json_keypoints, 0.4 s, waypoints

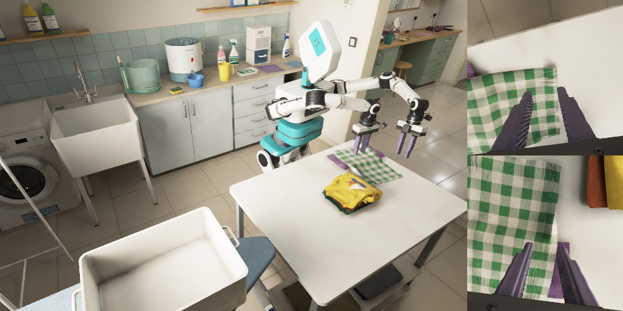R 441 20 123, 1 0 -100, -26 -96 0, 38. L 590 175 124, 11 -19 -97, 97 -21 15, 38. Base. Camera 1049 -1199 952, -68 46 -57, 57 82 -3
{"right": {"points": [439.9, 19.7, 243.0, 448.2, 48.1, 123.1, 432.9, -7.9, 122.9]}, "left": {"points": [576.6, 198.2, 241.1, 618.4, 169.1, 128.6, 561.9, 181.2, 119.7]}, "base": [0.0, 0.0, 0.000]}

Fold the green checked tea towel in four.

{"right": {"points": [394.4, 41.9, 204.5, 402.2, 68.0, 84.4, 386.5, 15.3, 84.5]}, "left": {"points": [576.7, 198.2, 241.1, 618.4, 169.1, 128.5, 561.9, 181.2, 119.6]}, "base": [-0.1, 0.0, 0.000]}
